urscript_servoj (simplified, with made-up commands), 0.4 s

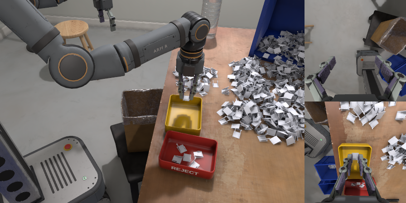R joints 18 28 78 26 -97 -50, 506 -401 827, 0 0 -100, 70 -71 1, 18. L joints 21 0 79 0 -100 0, 532 216 814, 0 0 -100, 0 -100 0, 106. Torso joints 758. Camera 80 -826 1339, 41 61 -68, 82 -57 -1
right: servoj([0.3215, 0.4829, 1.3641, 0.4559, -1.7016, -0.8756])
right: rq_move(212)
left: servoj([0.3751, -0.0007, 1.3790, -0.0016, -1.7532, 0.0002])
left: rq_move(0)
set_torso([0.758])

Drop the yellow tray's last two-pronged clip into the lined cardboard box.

right: servoj([0.2850, 0.3518, 1.4802, 0.3779, -1.7357, -0.8045])
right: rq_move(217)
